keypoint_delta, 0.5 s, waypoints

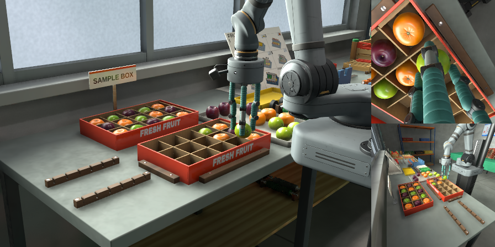R 170 409 1163, 1 100 0, 76 -1 -65, 48. Base. Camera 497, 0 33 95, 100 -1 0

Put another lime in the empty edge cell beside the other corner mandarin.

R492529493502499499494500503
